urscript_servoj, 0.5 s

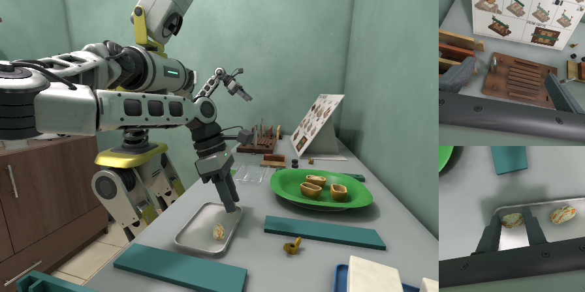R joints 32 73 -53 131 -130 74 57, 370 -283 41, 34 0 -94, 0 -100 0, 35. L joints -24 45 72 124 -101 92 -10, 314 501 248, 76 -4 -65, -4 -100 1, 110. Torso joints 395. Base. Camera 454 -725 275, -24 94 -23, 97 24 -1
servoj([0.5608, 1.2754, -0.9211, 2.2858, -2.2736, 1.2870, 0.9921]) # right
rq_move(174) # right
servoj([-0.4186, 0.7890, 1.2582, 2.1726, -1.7573, 1.6057, -0.1678]) # left
rq_move(0) # left
set_torso([0.395])
set_base([0.000, 0.000, 0.0000])

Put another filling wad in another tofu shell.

servoj([0.8131, 1.0224, -0.8558, 2.1814, -2.1554, 1.6138, 0.9787]) # right
rq_move(175) # right
